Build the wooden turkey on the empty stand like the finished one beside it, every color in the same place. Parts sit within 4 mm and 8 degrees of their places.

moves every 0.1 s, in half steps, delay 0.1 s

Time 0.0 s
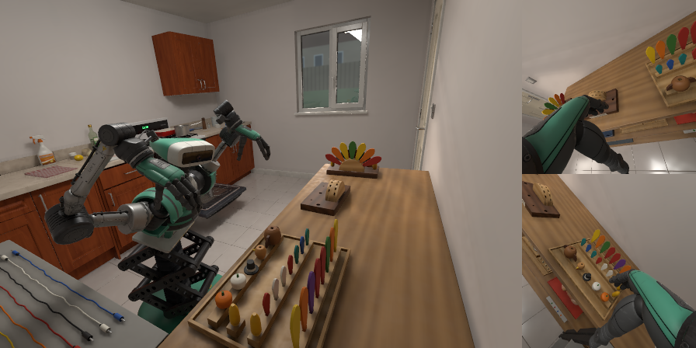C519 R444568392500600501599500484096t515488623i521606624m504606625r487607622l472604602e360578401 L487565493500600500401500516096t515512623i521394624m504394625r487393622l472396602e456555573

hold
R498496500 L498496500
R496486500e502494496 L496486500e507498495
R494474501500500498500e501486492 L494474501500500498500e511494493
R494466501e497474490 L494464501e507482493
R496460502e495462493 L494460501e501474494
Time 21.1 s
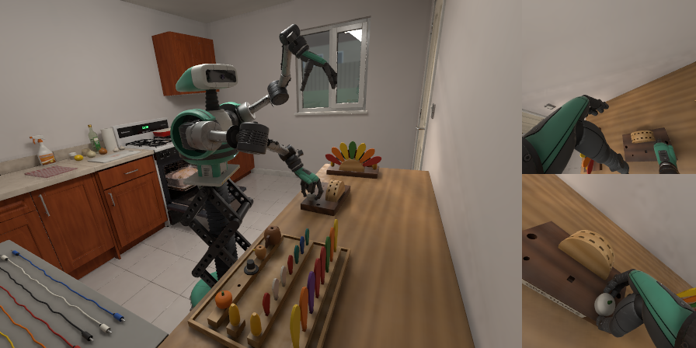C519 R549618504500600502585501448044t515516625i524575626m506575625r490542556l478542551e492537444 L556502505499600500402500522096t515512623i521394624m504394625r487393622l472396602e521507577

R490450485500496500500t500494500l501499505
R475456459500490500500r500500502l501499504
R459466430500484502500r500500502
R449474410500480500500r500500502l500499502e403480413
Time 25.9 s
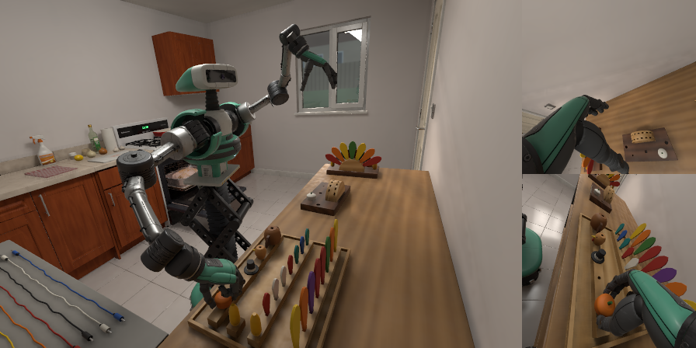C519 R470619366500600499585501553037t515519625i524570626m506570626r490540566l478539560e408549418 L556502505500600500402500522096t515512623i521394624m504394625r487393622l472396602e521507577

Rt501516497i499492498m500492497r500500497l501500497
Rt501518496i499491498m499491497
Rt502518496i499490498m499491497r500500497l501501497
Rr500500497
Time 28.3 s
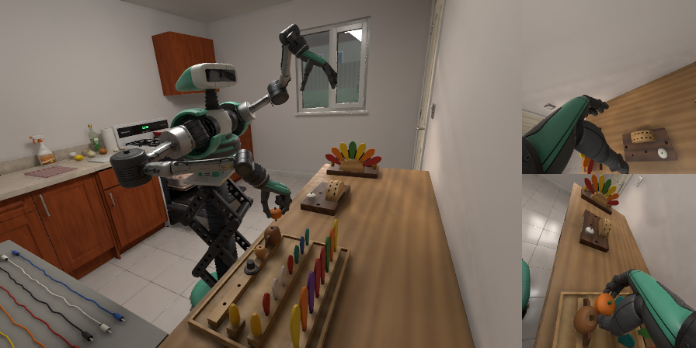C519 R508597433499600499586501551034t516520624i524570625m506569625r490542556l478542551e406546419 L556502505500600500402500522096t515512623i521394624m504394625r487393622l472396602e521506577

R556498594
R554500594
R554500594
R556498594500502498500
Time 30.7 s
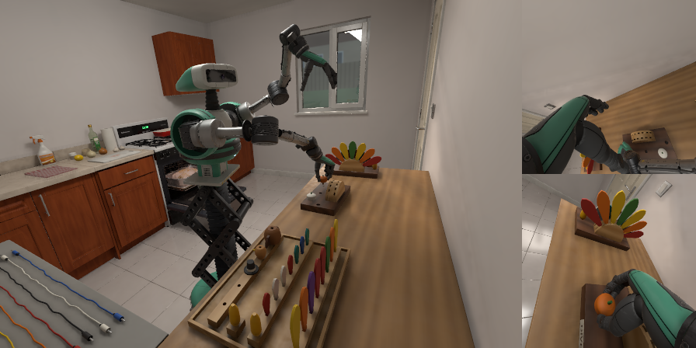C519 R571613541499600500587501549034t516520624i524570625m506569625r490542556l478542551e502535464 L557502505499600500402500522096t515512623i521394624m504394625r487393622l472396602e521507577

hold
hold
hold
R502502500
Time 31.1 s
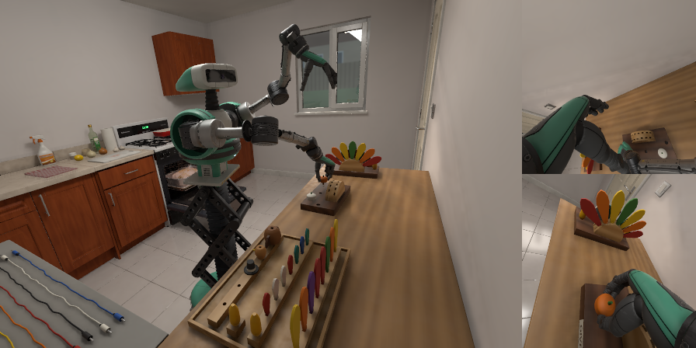C519 R571613541500600500587500548034t515520624i523569625m506569625r489543556l478542551e502535464 L556502505500600500402500522096t515512623i521394624m504394625r487393622l472396602e521507577

R504504500502500504500
R504508500
R502508500
R500510500500500502500
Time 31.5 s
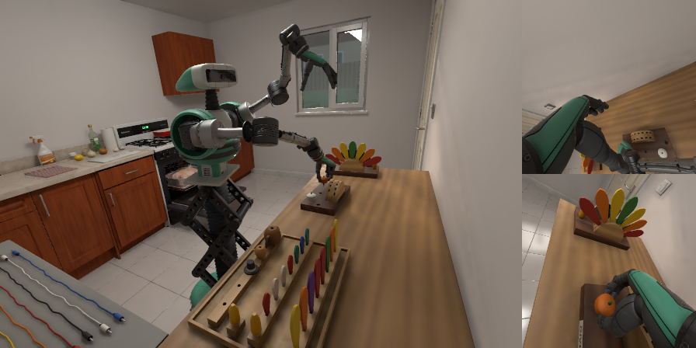C519 R572614541498600501587501548034t515520624i523569625m506568625r489543556l478542551e502537464 L556502505500600500402500522096t515512623i521394624m504394625r487393622l472396602e521507577

R500510500
R500510500
R500508500t502518497i499490498
R500508500
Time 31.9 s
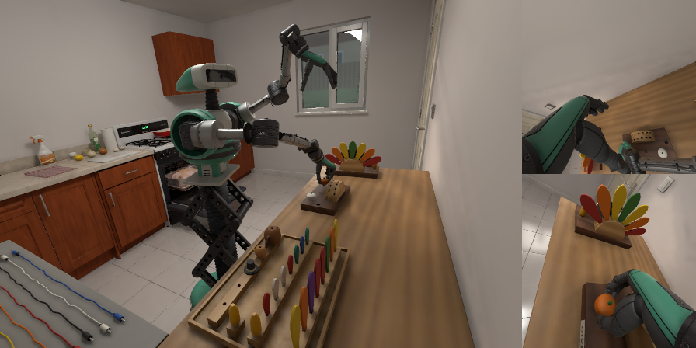C519 R572616541497600501587502548034t515520624i523569625m506568625r489543556l478542551e502538465 L556502505500600500402500522096t515512623i521394624m504394625r487393622l472396602e521507577

R500510500
R500510500
R500510500
R500506500
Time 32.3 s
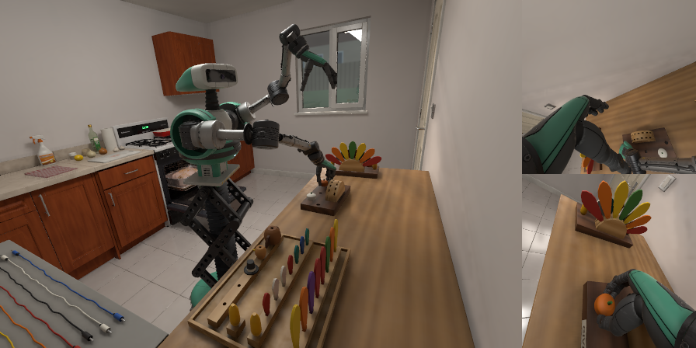C519 R572618541497600501587502548034t516520625i524569626m506568625r489543556l478542551e503539465 L556502505500600500402500522096t515512623i521394624m504394625r487393622l472396602e521507577

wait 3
Rt500509498i499495499m500496499
Rt500501500i500500501m500499500
Rt500499500i500501500m500501500
Rt500499500i500502500m500502500
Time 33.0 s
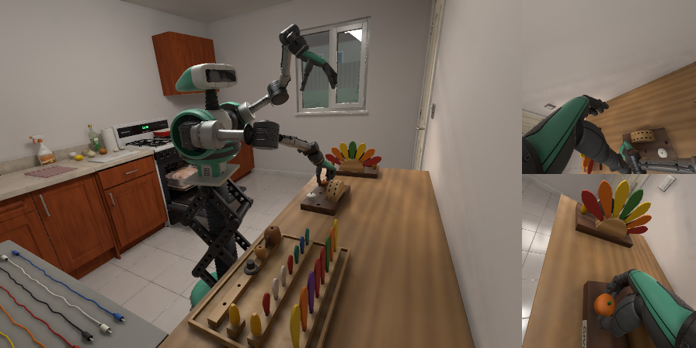C519 R572619541498600501587502549035t516519625i524570626m506568625r489543556l478542551e503540465 L556502505500600500402500522096t515512623i521394624m504394625r487393622l472396602e521507577

R500498500t500498500i500502499m500503500
R500494500t500497500i500503500m500503500
R500480500t500493500i500509500m500510500r500498503l500499503
R500464500t500493500i500510500m500511500r500499503
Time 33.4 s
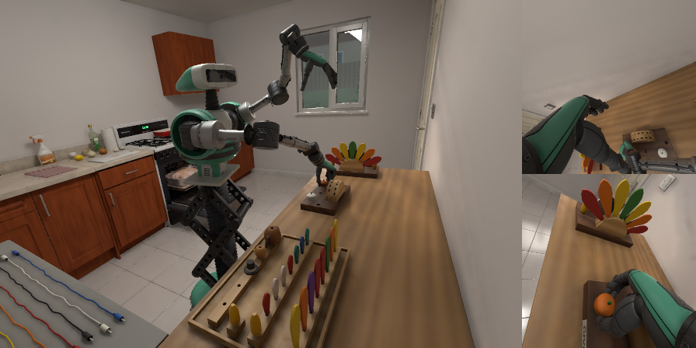C519 R572619541497600501587502548040t516517625i524572626m507571625r489543556l478542551e503540465 L556502505499600500402500522096t515512623i521394624m504394625r487393622l472396602e521507577

R498452496t500496500r500498507l501498506
R492450487e494466483
R482452464500502500500r500500504l500500503
R470456439500504500500t500501500r500500502l500500502
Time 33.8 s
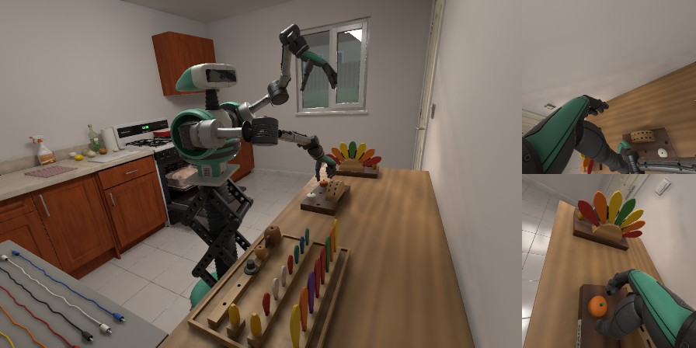C519 R571610540498600501587502548056t515511625i524582626m507582626r490541563l478539557e502535462 L556502505499600500402500522096t515512623i521394624m504394625r487393622l472396602e521506577

R458462418500504500500r500500502
R453468409500504500500e449474415
R450476403500504500500l501500501e439476415
R450482401498504502500e434482419
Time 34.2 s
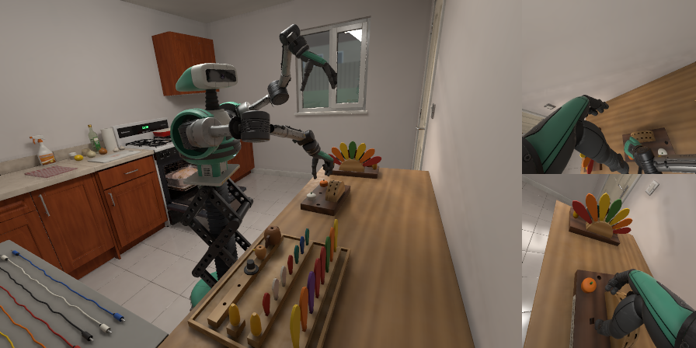C519 R564602524499600501589501546056t515511625i524582626m507582626r490541565l478539558e493528447 L556502505500600500402500522096t515512623i521394624m504394625r487393622l472396602e521507577

R450486401498504502500e428490422
R448494402500504502500e421496429
R448498402500504500500
R450500401500504500500
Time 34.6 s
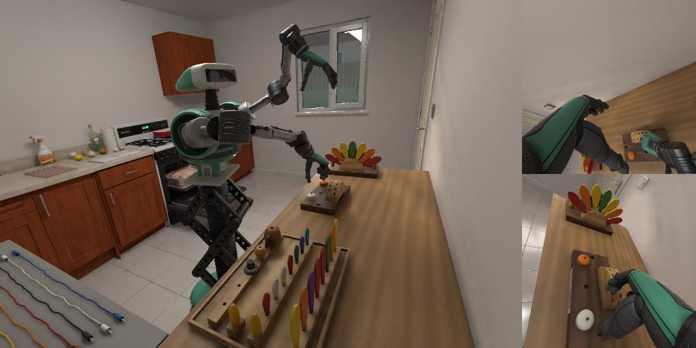C519 R553599504498600501590501543056t515512625i524582626m507582626r490541566l479539559e478526430 L556502505499600500402500522096t515512623i521394624m504394625r487393622l472396602e522507577

R450502401498504500500
R450500401498504502500
R450500401500504502500
R450500401500504502500
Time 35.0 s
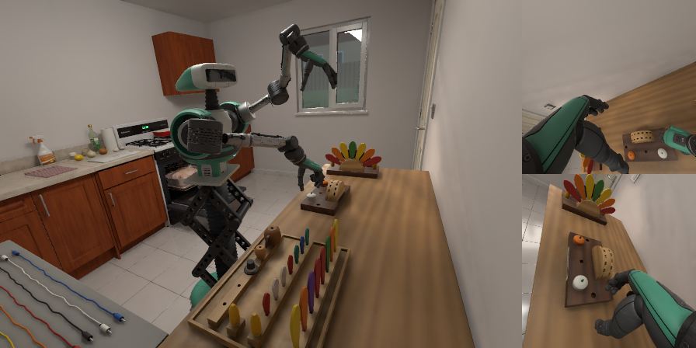C519 R543599483499600500592501540056t515512625i524582626m507582626r490541566l479539559e458529418 L556502505499600500402500522096t515512623i521394624m504394625r487393622l472396602e522506577

R450500401500504500500
R450500403500504500500
R450500403500504502500
R450500403498504502500
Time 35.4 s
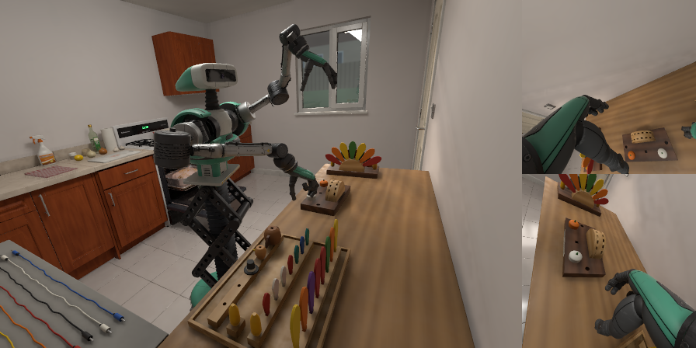C519 R532599462499600501593500537056t515512625i524582626m507582626r490541566l479539559e436535413 L556502505499600500402500522096t515512623i521394624m504394625r487393622l472396602e521506577

R452500401498504500500
R452500403500504500500e421530514
R450500403500504500500e430536519
R452500401500504500500
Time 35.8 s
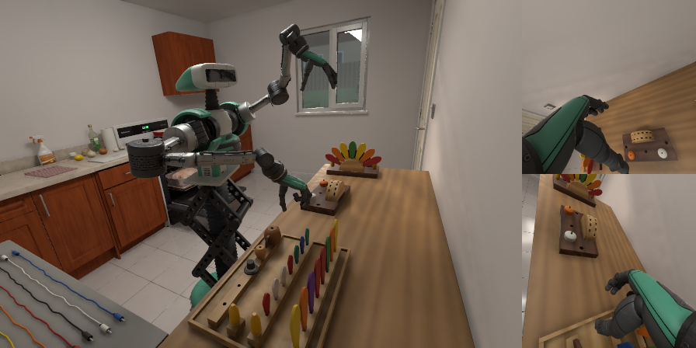C519 R522599441499600501594500534056t515512625i524582626m507582626r490541566l479539559e418540415 L556502505500600500402500522096t515512623i521394624m504394625r487393622l472396602e521507577

R452498401500504500500
R450502401500504502500
R450500403498504500500
R452500403498504500500
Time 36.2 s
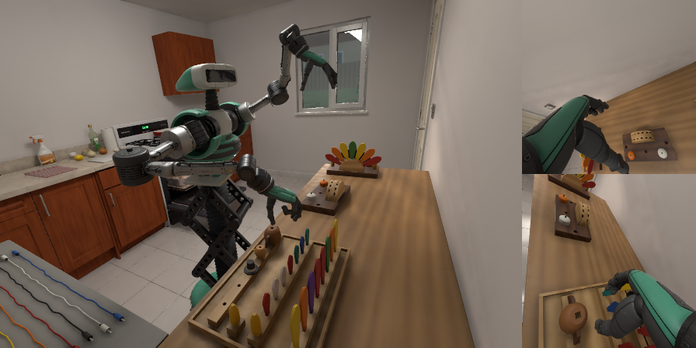C519 R511599420499600501595500531056t515512625i524582626m507582626r490541566l479539559e406546419 L556502505500600500402500522096t515512623i521394624m504394625r487393622l472396602e521507577

R452500401500504500500e483516510
R452500401500504500500e489514507
R452500401498504500500e493508505
R452500401498506500500e500502500
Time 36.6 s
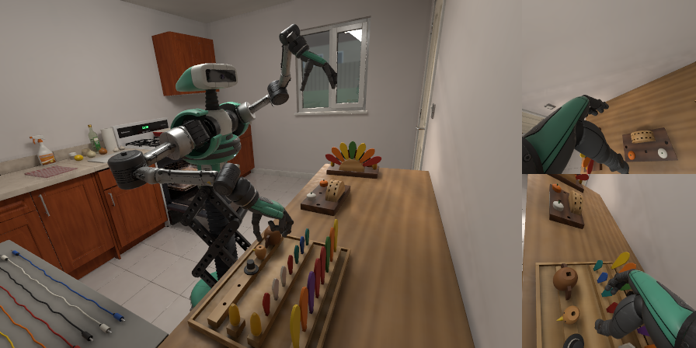C519 R501599399500600501596500528056t515512625i524582626m507582626r490541566l479539559e401549421 L556502505500600500402500522096t515512623i521394624m504394625r487393622l472396602e521507577

R452500401e506498497
R452502403500504500500e515496492
R452504403500504500500e523496489
R452506403500504500500
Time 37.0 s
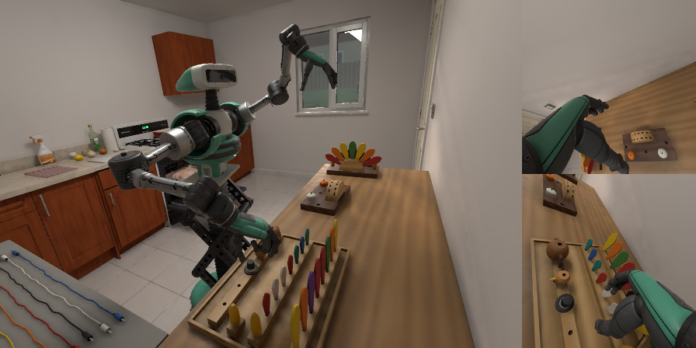C519 R491599378500600500597500525056t515512625i524582626m507582626r490541566l479539559e402549420 L556502505500600500402500522096t515512623i521394624m504394625r487393622l472396602e521507577

R452508407498504500500
R457512415498504500500
R470520435
R481522460498504502500
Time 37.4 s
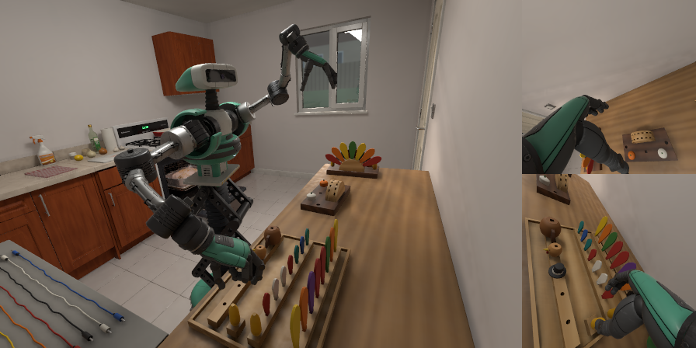C519 R481601358501600500598499522056t515512625i524582626m507582626r490541566l479539559e410546417 L556502505500600500402500522096t515512623i521394624m504394625r487393622l472396602e521507577

R490514481
hold
hold
hold
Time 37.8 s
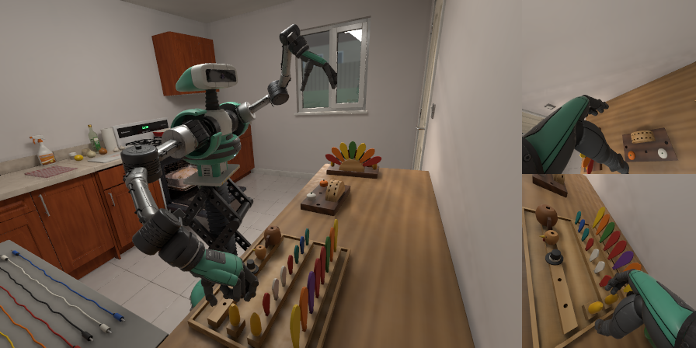C519 R478604353500600500598500521056t515512625i524582626m507582626r490541566l479539559e414544416 L556502505500600500402500522096t515512623i521394624m504394625r487393622l472396602e521507577

R502514500t500502500i500497500m500497500
R504528500498500500500t500504500i500495500m500495500
R504538500t500505500i500495500m500495500
R502540500i500495500m500495500
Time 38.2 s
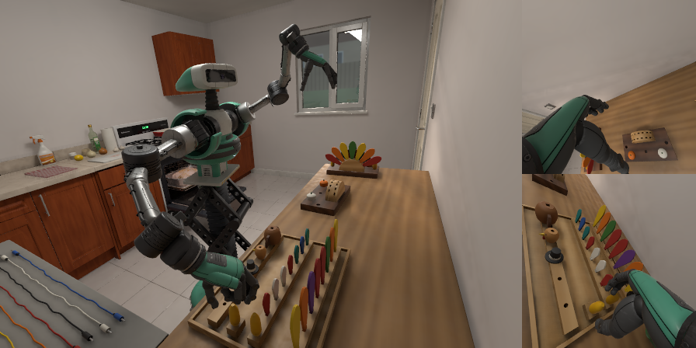C519 R478607353500600499598501521052t515513625i524580626m507580626r490541566l479539559e415543416 L556502505500600500402500522096t515512623i521394624m504394625r487393622l472396602e521507577

R500532500t499504500i500495500m500494500e511488495
R498520500t499504500i500494500m500494500
Rt500504500i500495500m500494500
R500500500t500505500i500494500m500494500
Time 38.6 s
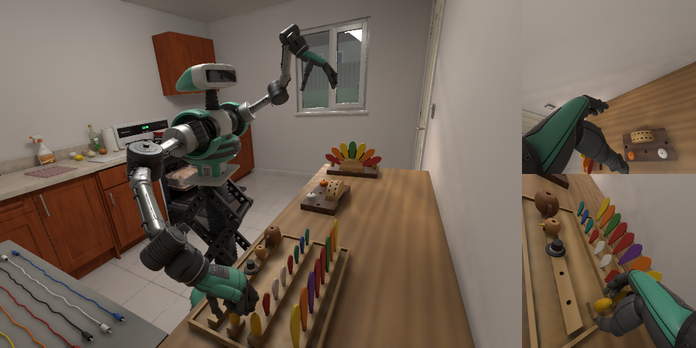C519 R478614353499600499598501521040t515518625i524573626m506573626r490541566l479539559e418542415 L556502505500600500402500522096t515512623i521394624m504394625r487393622l472396602e521507577

Rt500505500i500494500m500494500
Rt500505500i500494500m500494500
Rt500505500i500494500m500494500
Rt500506500i500494500m500494500
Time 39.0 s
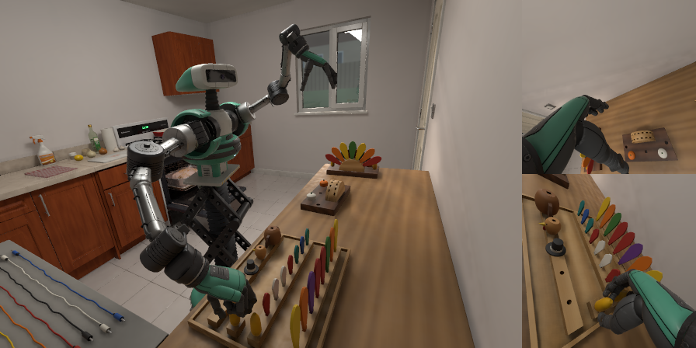C519 R478614353499600499598501521027t515524625i524566626m506565626r490541566l479539559e418542415 L556502505500600500402500522096t515512623i521394624m504394625r487393622l472396602e521507577

Rt500506500i500494500m500494500
Rt500506500i500494500m500494500
R500500500t500503499i500498499m500498499
Rt501509497i499496498m500496497r500500499
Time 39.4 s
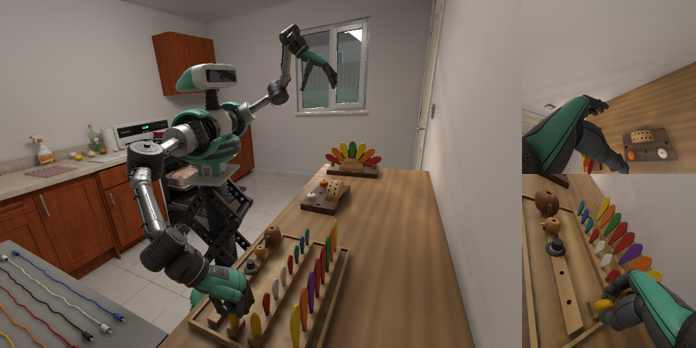C519 R479614353499600499598501521017t515528625i524560626m507559626r490541566l479539559e418542415 L556502505500600500402500522096t515512623i521394624m504394625r487393622l472396602e521507577

Rt501516495i498494497m499494496r500500497l500500497
R500496500t502519494i498491497m499492496l501500497
R500482502r500500497
R500464502t501517495r500500497l501501498
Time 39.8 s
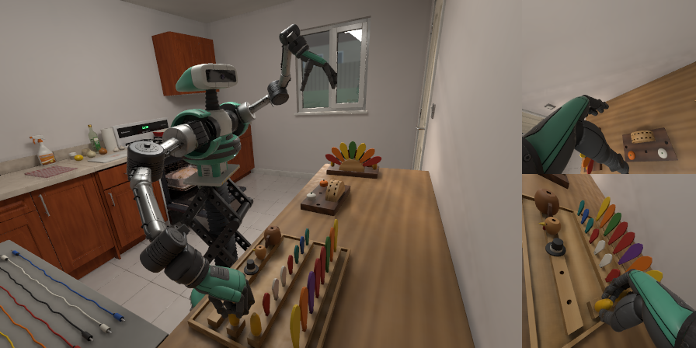C519 R479614353499600499598501521014t515530624i523560625m506559625r490541563l479539557e418542415 L556502505500600500402500522096t515512623i521394624m504394625r487393622l472396602e521507577

R500446500l500500498
R500432502r500500497l500500498
R503416506l500500498
R508408515500500502500r500501497l500501498
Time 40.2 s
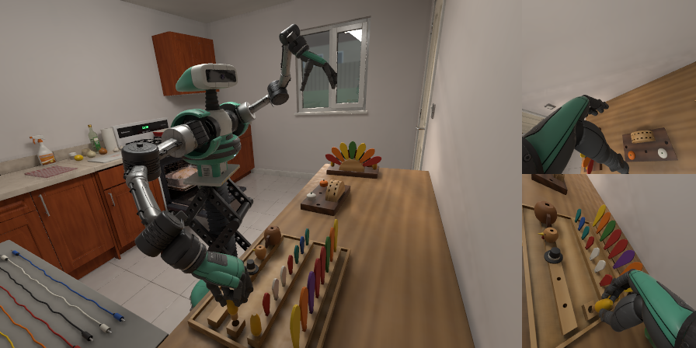C519 R479604353500600499598501521014t515530624i524560625m506559625r490541560l479540554e414542416 L556502505500600500402500522096t515512623i521394624m504394625r487393622l472396602e521507577

R524422545
R539446576
R551470592500500500500r500501498l500501498
R554486598
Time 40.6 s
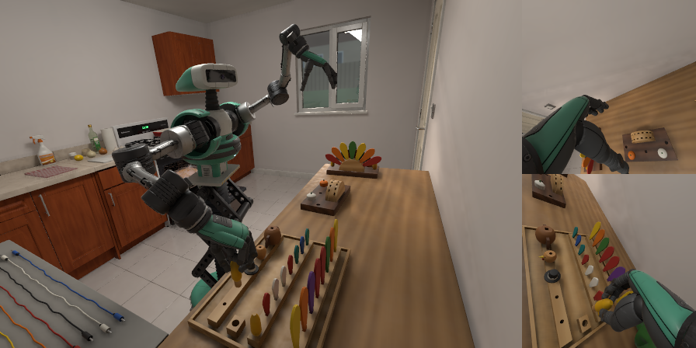C519 R484588362499600499598501520014t515530624i524560625m506559625r490541558l478541552e407543418 L556502505499600500402500522096t515512623i521394624m504394625r487393622l472396602e521507577

R556494600
R556498600e485506508
R557500602502502500500e491506505
R557500602e500502500
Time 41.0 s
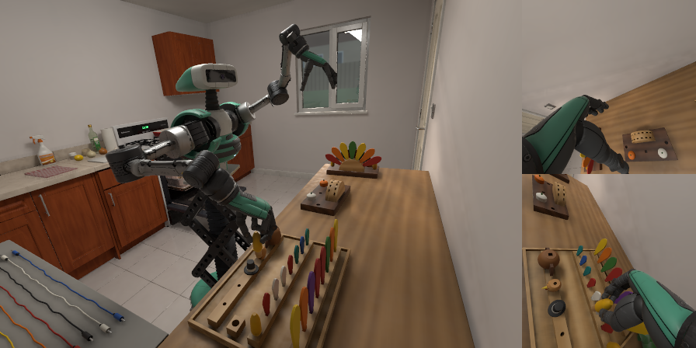C519 R495586382499600498598501520014t515530624i524560625m506559625r490542556l478542551e402544420 L556502505500600500402500522096t515512623i521394624m504394625r487393622l472396602e521507577

R554500600
R554500600
R556498600
R556498598500502500500
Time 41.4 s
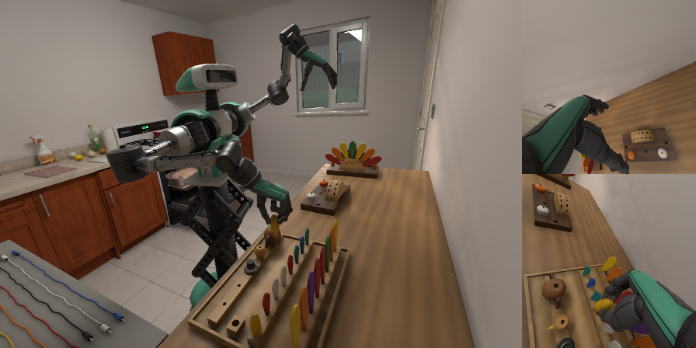C519 R507587404499600499598501519014t515530624i524560625m506559625r490542556l478542551e403543419 L556502505500600500402500522096t515512623i521394624m504394625r487393622l472396602e521507577

R556498598
R554498600
R554500600
R556500598
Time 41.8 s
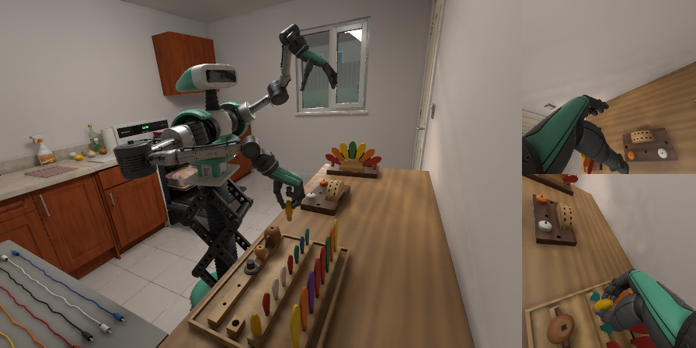C519 R519586425499600499598501519014t515530624i524560625m506559625r490542556l478542551e412540416 L556502505500600500402500522096t515512623i521394624m504394625r487393622l472396602e521507577

R556498598
R556498600500502498500
R556498600e588478493
R556498598t500517495i498490497m500492497r500501500e593474501
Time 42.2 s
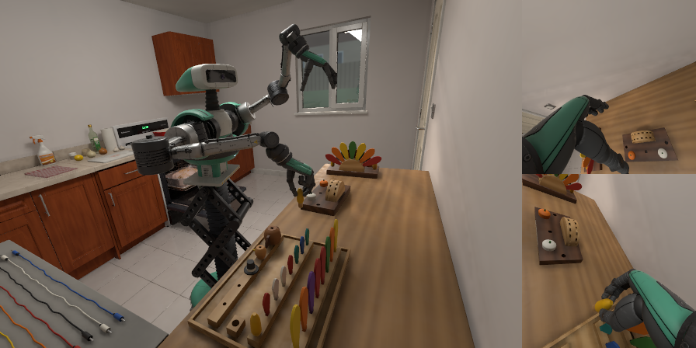C519 R531587446499600499598501519014t515530624i524560625m506559625r490542556l478542551e427537413 L556502505500600500402500522096t515512623i521394624m504394625r487393622l472396602e521507577

R554498598e598474508
R554502600502502500500e600480514
R556498598e602480526
R556498598e603480534
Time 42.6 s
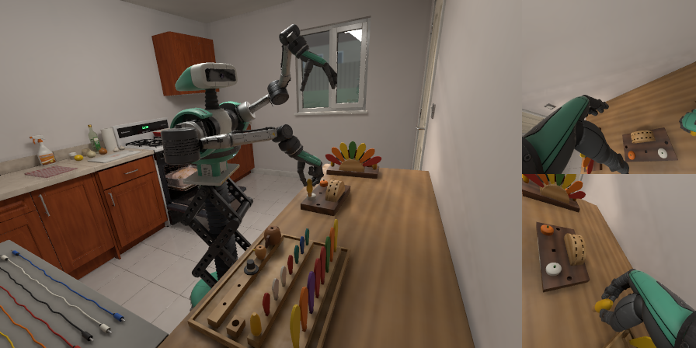C519 R542587467499600499598501518014t514530624i523559626m506559625r490543556l478542551e448532415 L556502505500600500402500522096t515512623i521394624m504394625r487393622l472396602e522506577

R556498598500502498500
R554498600
R554498600
R556498598e589490566
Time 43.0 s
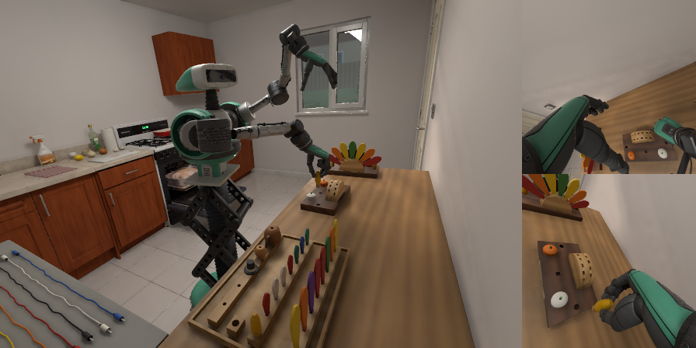C519 R554587488499600500599501517014t514530624i523559626m506559625r490543556l478542551e469528424 L556502505500600500402500522096t515512623i521394624m504394625r487393622l472396602e521507577

R556500598e581490571
R556498600e578492581
R556498600500502498500
R556496598
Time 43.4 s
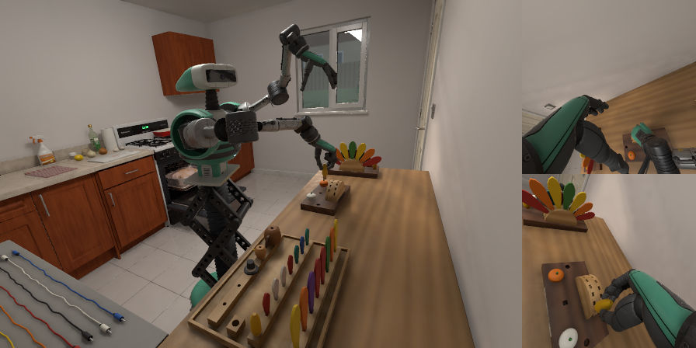C519 R566587509499600500599501517014t514530624i523559626m506559625r490543556l478542551e487527439 L556502505500600500402500522096t515512623i521394624m504394625r487393622l472396602e521507577

R554502598
R556508598
R556520594e543520604
R551538585e532526599
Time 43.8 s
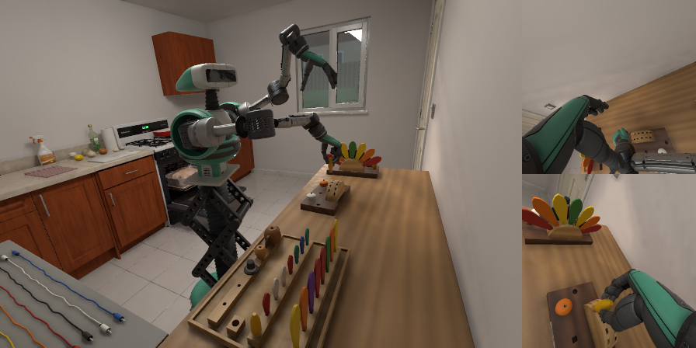C519 R578587530499600500599501516014t514530624i523559626m506559625r490543556l478542551e500529459 L556502505500600500402500522096t515512623i521394624m504394625r487393622l472396602e521507577

R533566554e518536568
R515586522502502498500e508544533
R504578502e504536514
R500558496
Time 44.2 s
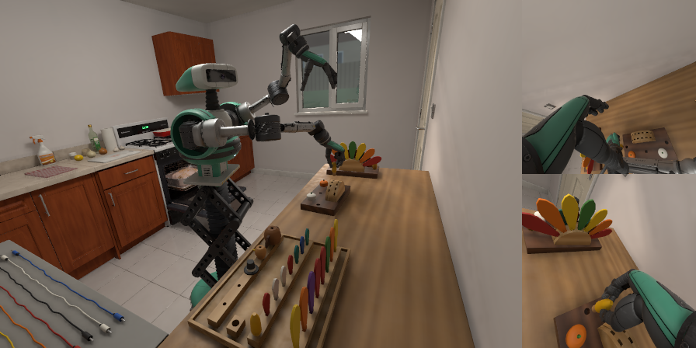C519 R585599543500600500599500516014t514530624i523559626m506559625r490543556l478542551e505536475 L557502506500600500402500522096t515512623i521394624m504394625r487393622l472396602e521506577

R500528496
R500510498
hold
hold
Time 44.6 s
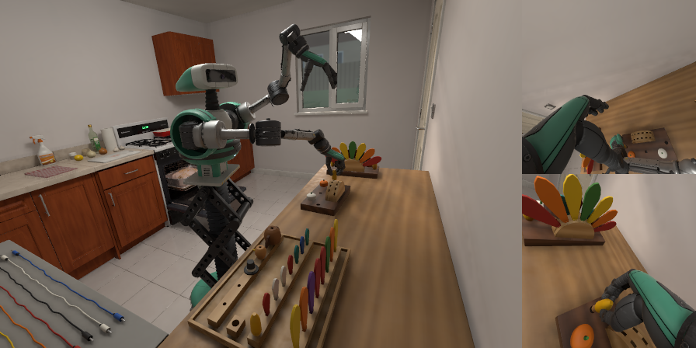C519 R585607543500600500599500515014t514530624i523559626m506559625r490543556l478542551e505540476 L556502505500600500402500522096t515512623i521394624m504394625r487393622l472396602e521507577

hold
R502504498498500502500
R504508498
R502510500
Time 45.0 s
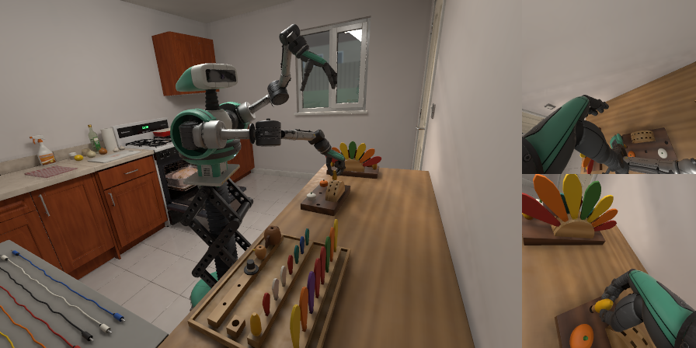C519 R585608543499600500599501515014t514530624i523559626m506559625r490543556l478542551e505540476 L556502505500600500402500522096t515512623i521394624m504394625r487393622l472396602e521507577

R502510500
R500508500
R500508500
R500508500
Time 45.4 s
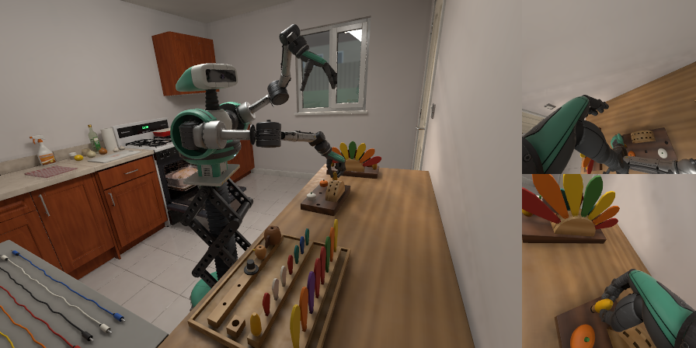C519 R586610543499600500599501515014t514530624i523559626m506559625r490543556l478542551e505541477 L556502505500600500402500522096t515512623i521394624m504394625r487393622l472396602e521507577

R500510500
R500510500t502517495i499490496
R500510500
R500510500
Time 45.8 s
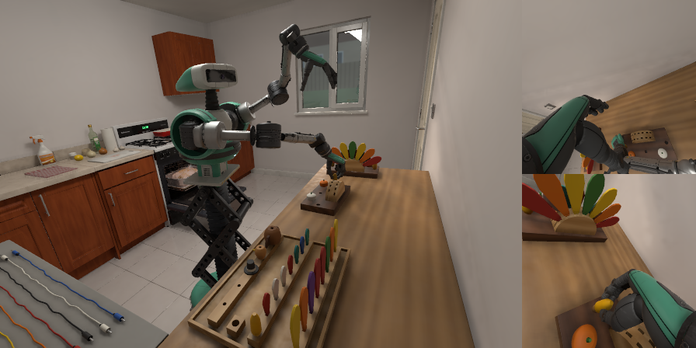C519 R586612543499600500599501515014t514530624i524559625m506559625r490543556l478542551e505542477 L556502505500600500402500522096t515512623i521394624m504394625r487393622l472396602e521507577

R500510500
R500510500
R500508500
R500506500
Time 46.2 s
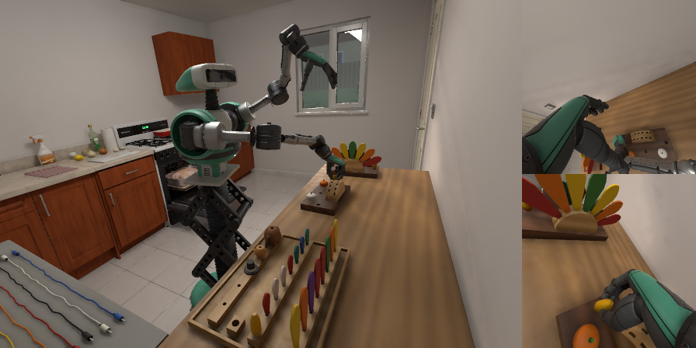C519 R586614543499600500599501515014t514530624i524558625m506559625r490543556l478542551e505544478 L556502505500600500402500522096t515512623i521394624m504394625r487393622l472396602e521507577

hold
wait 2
Rt502511497i498494498m500495498
R500502500t500503500i500499500m500499500
Rt500499500i500501500m500501500
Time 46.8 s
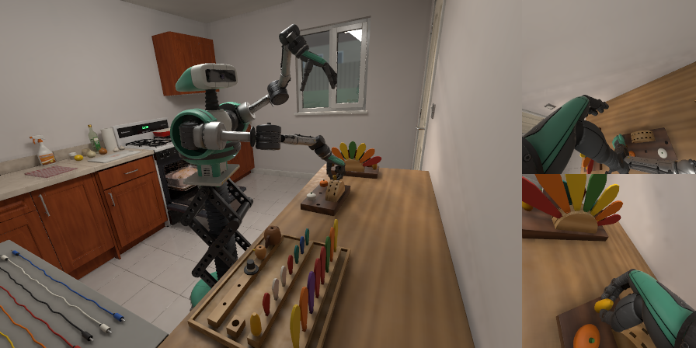C519 R586614543499600500599501515014t515530624i524559625m506559625r490543556l478542551e505544478 L556502505500600500402500522096t515512623i521394624m504394625r487393622l472396602e521507577

Rt500499500i500501500m500502500
Rt500499500i500502500m500502500
R500496500t500498500i500503500m500503500
R498480500t500494500i500509500m500509500r500499502l500499501
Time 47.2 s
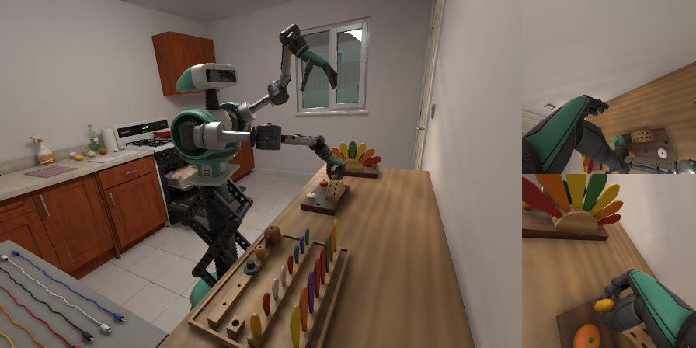C519 R586615543499600500599501515018t514527625i524561626m507561626r490543556l478542551e505544478 L556502505499600500402500522096t515512623i521394624m504394625r487393622l472396602e521507577

R500464500t500489500i500513500m500513500r500498504l501498505
R500454500t501488500i500514500m500514500r500499503l500499504
R498450496500500502500t501493500i499509500r500499506l501498504e501470492
R489452479500502502500l501499504
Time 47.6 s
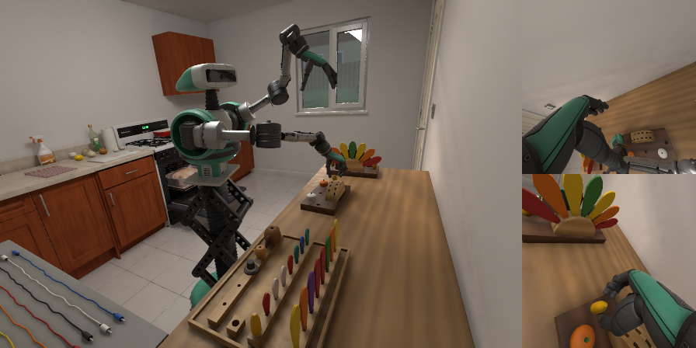C519 R586609543500600500599501515041t514518625i524573626m507574626r490541559l478540554e505541476 L556502505500600500402500522096t515512623i521394624m504394625r487393622l472396602e521507577

R479458456500504500500r500499505l501499504
R466468432500506500500i500501500r500500502
R457478411500508500500r500500502
R452486401500508500500e462474406
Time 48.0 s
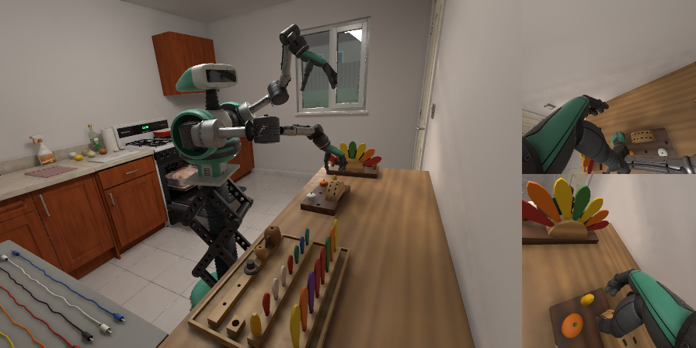C519 R582600534499600500599501513048t515515625i524578626m507578626r490540565l479539559e503535466 L557502505499600500402500522096t515512623i521394624m504394625r487393622l472396602e521507577

R452490399500510502500
R450494401500510502500
R450498401498510502500l500500501
R450498399498508502500e441492425
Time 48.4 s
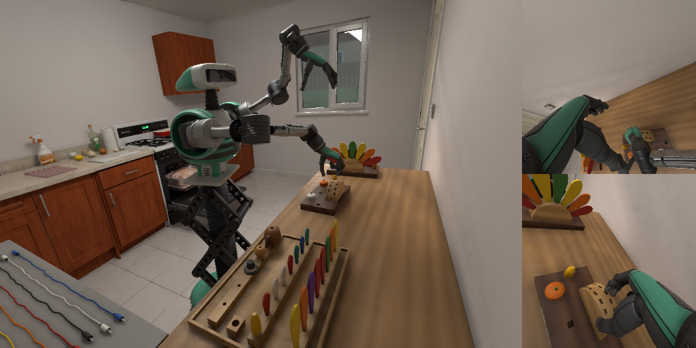C519 R572598514500600500600500506048t515515625i524578626m507578626r490541566l479539559e494531446 L556502505500600500402500522096t515512623i521394624m504394625r487393622l472396602e521506577

R452500399500510502500e435492429
R452500399500510500500e427498430
R450502399500510500500e422502435
R450502401500508502500e421504443
